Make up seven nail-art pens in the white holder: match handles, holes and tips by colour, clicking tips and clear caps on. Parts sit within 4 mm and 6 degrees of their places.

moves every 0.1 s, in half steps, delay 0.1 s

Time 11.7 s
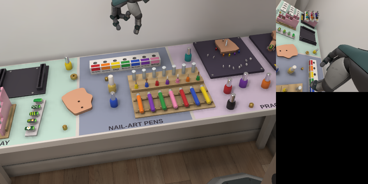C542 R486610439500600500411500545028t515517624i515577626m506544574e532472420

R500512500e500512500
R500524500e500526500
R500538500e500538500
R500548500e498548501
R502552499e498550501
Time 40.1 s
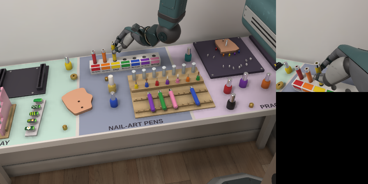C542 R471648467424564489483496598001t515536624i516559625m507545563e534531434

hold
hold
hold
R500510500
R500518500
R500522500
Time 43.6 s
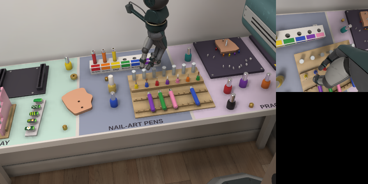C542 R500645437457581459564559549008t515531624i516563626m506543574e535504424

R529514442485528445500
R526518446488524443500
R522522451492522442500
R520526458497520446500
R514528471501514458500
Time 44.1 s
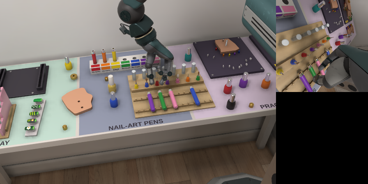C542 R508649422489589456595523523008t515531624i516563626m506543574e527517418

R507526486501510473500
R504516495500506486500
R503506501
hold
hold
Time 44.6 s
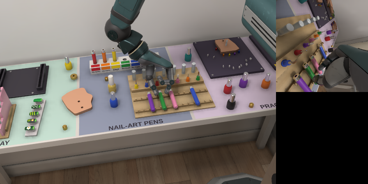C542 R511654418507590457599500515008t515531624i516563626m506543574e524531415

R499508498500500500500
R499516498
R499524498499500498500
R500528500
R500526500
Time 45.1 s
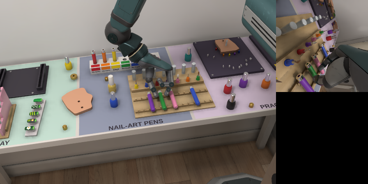C542 R511657418507590457599499515008t515531624i516563626m506543574e524534415

R500518500
R500508500
hold
R500500500
hold
Rt500505500i500494500
hold
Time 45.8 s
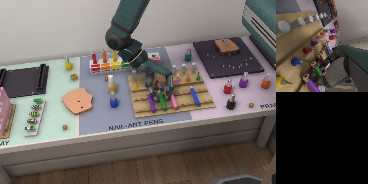C542 R511662418507590456599499515008t515531624i516563626m506543574e524539415

Rt500505500i500494500
Rt500502499i501496499
Rt501508497i502491496m500500498
Rt501514495i502485494m500500497
R500498500t501516495i502484494m500500497
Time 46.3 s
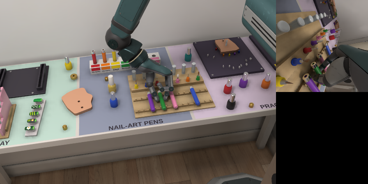C542 R511662418507590456599499515003t515534624i516559626m506544574e524539415

R500486500501498504500m500500497
R498470504501496512500m500500497
R492462517501492531500t502515495m500500497
R488462532504488548500m500500497
R484460544506484556500
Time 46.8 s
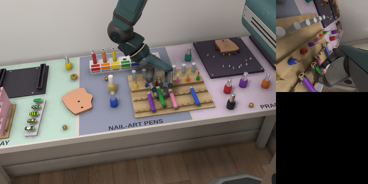C542 R509657419499590457598510518002t515534624i516558625m506544569e525529416

R479460551510482558500m500500497
R473464552515480558500
R473466552521478556500m500500497
R471468553524476554500
R469470555527476551500
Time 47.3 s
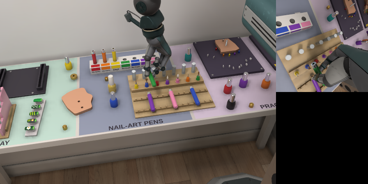C542 R502647433460583462576553538002t515534624i516558625m506544565e534506422

R470472556532476548500m500501498
R471476558536476546500
R470480559539478544500
R470482556542478541500
R469486555546478539500
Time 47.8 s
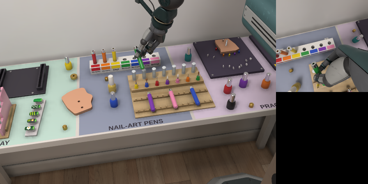C542 R493639448434570473537562569002t515534624i516558625m506545563e539501427

R471492553548480535500
R471498553550482534500
R473506552553484532500
R475520548555486531500
R478532539552488527500
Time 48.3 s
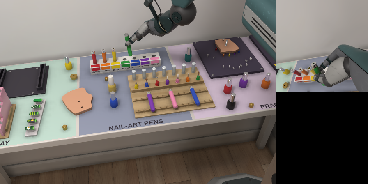C542 R484636463418555487506531595002t515534624i516558625m506545562e538514434

R486544526541492521500
R495546513526496514500
R499532506514498507500
hold
R501504502
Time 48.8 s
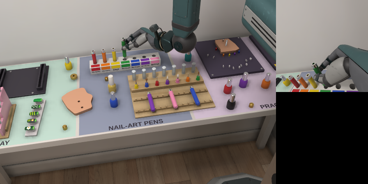C542 R481645469410544497496500600002t515534624i516558625m506545562e536537437

hold
hold
R499506498
R499514496
R499520496499500498500
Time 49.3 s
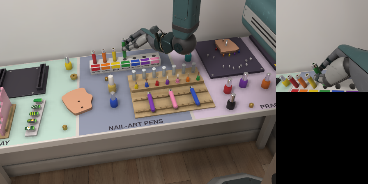C542 R481646469410544497496500600002t515534624i516558625m506545562e536538437

R500518500
R500510500
hold
hold
R500500500
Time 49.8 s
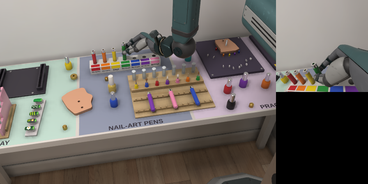C542 R481649468411544497496500600002t515534624i516558625m506545562e536541437

R500502500
R500510500
R500518500
R500522500
R500520500
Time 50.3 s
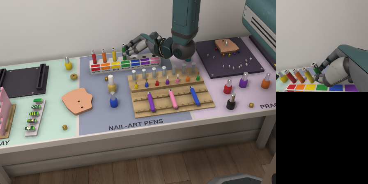C542 R480651469411545497496500600002t515534624i516558625m506545562e536543437

R502514499
hold
hold
R500500500500500500500t502512496i502489496
Rt501504499i501496499
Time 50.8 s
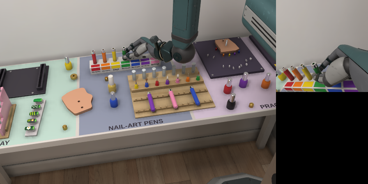C542 R481654468410544497496500600002t515535624i516558625m506545562e537546436

Rt500499500i500501500
Rt500497500i500503500
Rt500497500i499503500
hold
Ri500502500m500500501
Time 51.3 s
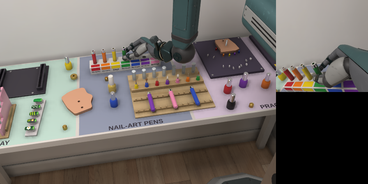C542 R480654468410544497496500600006t515532624i516561626m506545562e537546436

Ri500502500m500499505
R503498501m500499504
R514488500496502498500m500499507
R529476497488506493500m500500503
R544470487473508485500m500500502
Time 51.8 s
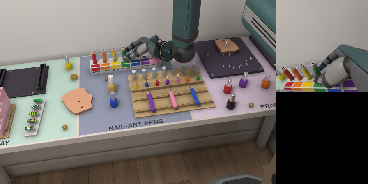C542 R482654468411545497497501600008t515531624i516564626m506544567e537545437

R553472474459512475500m500500502
R556474465451514470500
R559478458449514467500m500500502
R558484454449516464500m500500502
R557486452450518461500m500500502
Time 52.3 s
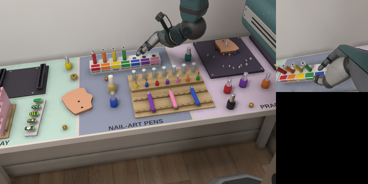C542 R496647461421560487512535593008t516531624i516564626m506544571e539520438

R556488450452518460500m500500502
R556490450453520459500m500500502
R556492450455520458500
R556494450458520456500
R553496450460520455500
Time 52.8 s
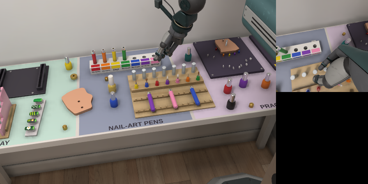C542 R512645448441575470544560567008t516531624i516564626m507543574e543502433

R553498450460520452500
R551502451464520450500
R550506452465520449500
R547512451469518446500
R544516454470516445500
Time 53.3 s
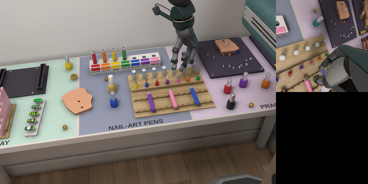C542 R527645434468582453579551535008t516531624i515564626m507543574e542501432

R539524457475516445500
R533530463477514445500
R521536474483508456500
R510538486488504472500
R506524494495502486500
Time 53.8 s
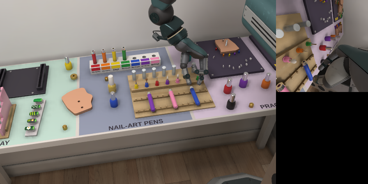C542 R537652424500578437598513516008t516531624i515564626m507543574e534521432

hold
R500500500
hold
R498502501
R498508501
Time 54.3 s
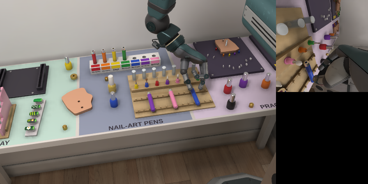C542 R538655423504577436599508515008t516531624i515564626m507543574e533527432

R499514498499500498500
R499522498
R497528499501500497500
R497526499
R499520498
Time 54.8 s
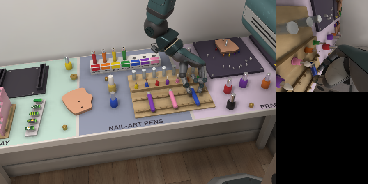C542 R537659423505576435599506515008t516531624i515564626m507543574e533532432

R500510500
hold
hold
hold
Rt499505500i500494500
hold
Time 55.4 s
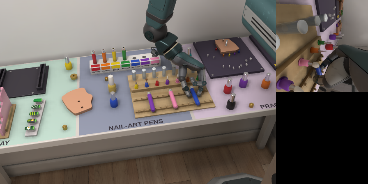C542 R537662422505576436599506515008t515531624i515563626m507543574e533534432

Rt500505500i501494500
Rt501502499i501496499
Rt501508498i501491497m500500498
Rt501513495i502485494m500500497
R500492500499498503500t502515495i503484494m500500497
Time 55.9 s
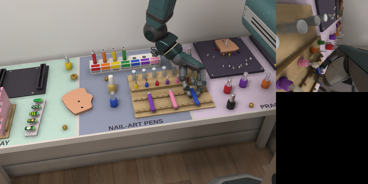C542 R537662422505576436599506515002t515534624i516558626m507544573e533534432

R498474501500498507500t502516495i503484494m500500497
R492460510505496518500m500500497
R481456522510490537500m500500497
R470456535514486549500m500500497
R461460543517482554500
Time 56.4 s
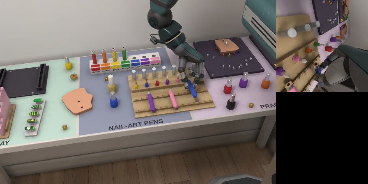C542 R534654426493579439595524521001t515535624i516558626m507544568e534522432

R456464546520480551500m500500497
R453468549524478549500
R451470550526476550500m500500497
R451472552530476548500
R451476552533476545500
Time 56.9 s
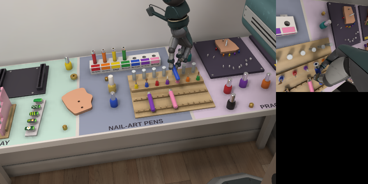C542 R521645439466581451568557547001t515535624i516558626m507544564e541503432

R451480552534474543500m500501499
R450482551537474540500
R448484552539474539500
R450488551542476537500
R453492551543476536500
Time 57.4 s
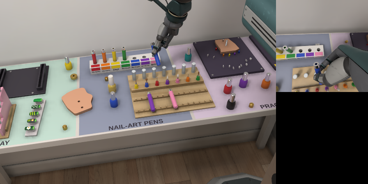C542 R507640453446578467531555578002t515535624i516558626m507545563e545498433

R453496551547478534500
R455500547547478531500
R457508544549480530500
R461520539550482527500
R470528530543486524500
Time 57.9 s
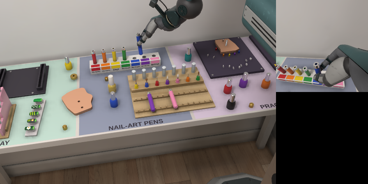C542 R494639467430570486501521598002t515535624i516558626m507545563e542509437

R483536518533490516500
R493532507519496511500
hold
R500504500501500502500
hold
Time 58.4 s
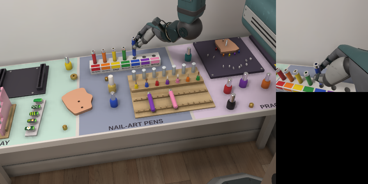C542 R490645470423564495494500600002t515535624i516558626m507545563e539526440

hold
R502508499
R501514497
R501518497
R499516498t503516494
R500510500
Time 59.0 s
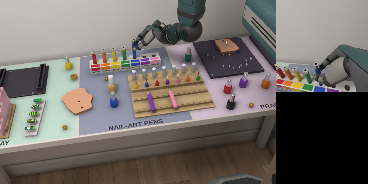C542 R490647470424564495493500600002t515535624i516558626m507545563e539528440

hold
R500500500
hold
R500502500
R500510500
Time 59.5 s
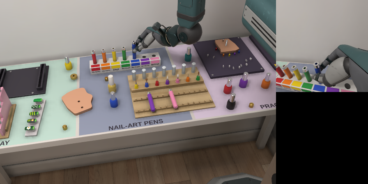C542 R490649470424564495493500600002t516535624i516558626m507545563e539529440

R502518499
R502522499
R502522499
R500512500
hold
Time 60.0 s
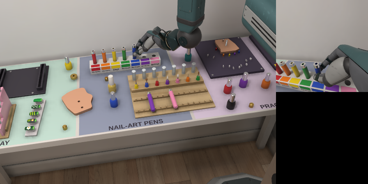C542 R490653470423564495493500600002t516535624i516558626m507545563e539534440

hold
Rt501512496i501488496
Rt500504499i500496499
Rt500499500i500501500
Rt500497500i500503500
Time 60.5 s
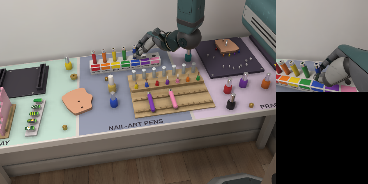C542 R490654470424564495493500600002t516535624i516559626m507545563e539534440

Rt500496500i500503500
R500500500
Rt500499500i500502500m500500502
hold
R503498501m500499507
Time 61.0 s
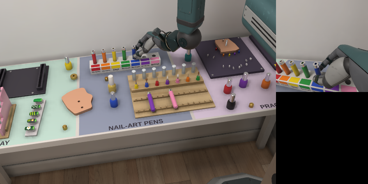C542 R490654470424564495493500600008t515531624i516562626m507545563e539534440

R512484499497502499500m500499504
R523470499492506498500m500498505
R528466488474512493500m500499504
R528468474458518487500
R523476463449520481500
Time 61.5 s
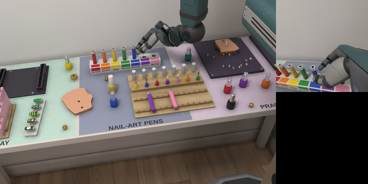C542 R494649469425565493498509600007t515531624i516563626m507542571e540526440

R517484454448522480500m499501502
R512492451448522477500
R510496447450524473500
R508498444451526470500
R506502441456526467500
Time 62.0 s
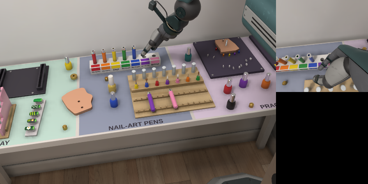C542 R499645457434571476523550583008t515531624i516563626m506543574e540508435

R505504439458526463500
R502506438460528459500
R499508438465528456500
R499508438470526452500
R497510439475526449500
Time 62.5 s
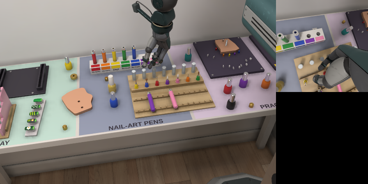C542 R501647440452579463561561551008t515531624i516563626m506543574e536504426

R497512439481524447500
R496514440487524446500
R495516443492522445500
R494518448496520445500
R497518456500516447500
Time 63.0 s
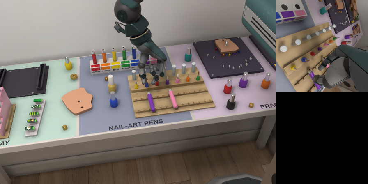C542 R501650424483589458592529526008t515531624i516563626m506543574e527518417

R500518471503512457500
R500518486503508472500
R501512497501504487500
hold
R501500502500500500500
